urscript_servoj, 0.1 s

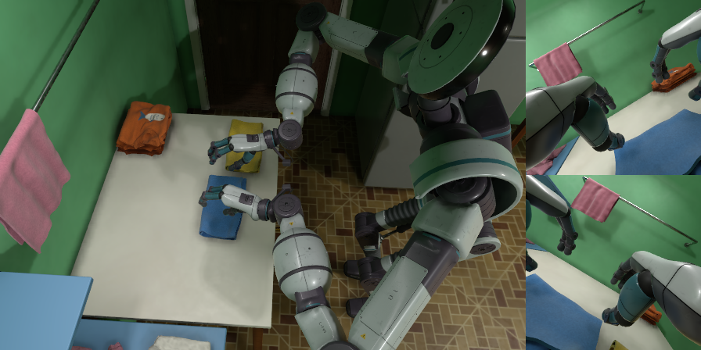R joints 108 50 -112 129 -19 -71 108, 694 -80 899, 64 15 -75, 75 11 65, 61, tips 21 18 153, 30 99 155, 6 99 155. L joints 88 55 -87 131 -17 -66 92, 690 96 904, 62 -14 -77, -76 11 -64, 60, tips 21 -18 153, 30 -98 155, 6 -99 154. Torso joints 417. Base. Camera 518 735 1963, 3 -59 -81, -100 -7 1
servoj([1.8903, 0.8716, -1.9584, 2.2584, -0.3251, -1.2451, 1.8811]) # right
rq_move(125) # right
set_thumb([0.021, 0.018, 0.153]) # right
set_index([0.030, 0.099, 0.155]) # right
set_middle([0.006, 0.099, 0.155]) # right
servoj([1.5283, 0.9525, -1.5249, 2.2808, -0.2910, -1.1509, 1.6134]) # left
rq_move(126) # left
set_thumb([0.021, -0.018, 0.153]) # left
set_index([0.030, -0.098, 0.155]) # left
set_middle([0.006, -0.099, 0.154]) # left
set_torso([0.417])
set_base([0.000, 0.000, 0.0000])

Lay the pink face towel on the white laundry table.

servoj([1.8616, 0.8676, -1.9538, 2.2254, -0.5108, -1.2760, 1.9199]) # right
rq_move(122) # right
set_thumb([0.021, 0.017, 0.153]) # right
set_index([0.030, 0.100, 0.155]) # right
set_middle([0.006, 0.099, 0.154]) # right
servoj([1.4978, 0.9426, -1.5180, 2.2506, -0.5029, -1.1335, 1.6796]) # left
rq_move(124) # left
set_thumb([0.021, -0.017, 0.153]) # left
set_index([0.030, -0.099, 0.155]) # left
